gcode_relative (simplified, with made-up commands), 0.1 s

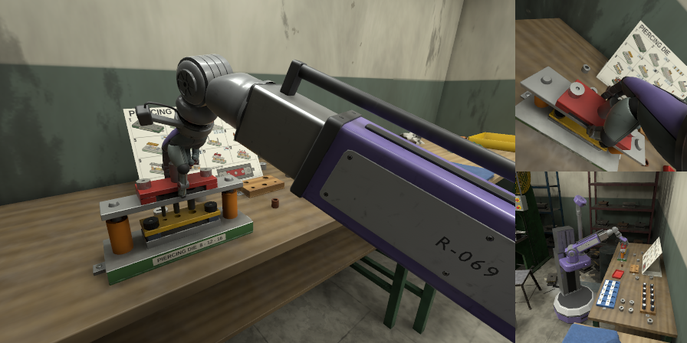R 321 568 136, -5 5 -100, 72 70 0, 47, tips 16 16 122, 23 80 123, 5 77 122, -8 28 65, -16 31 57. Base. Camera -104 337 323, 93 14 -33, 15 -99 0

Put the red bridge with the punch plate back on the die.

G91 G1 X-0.1 Y0.2 Z-3.3 A0.0 B0.0 C0.0 S32.1
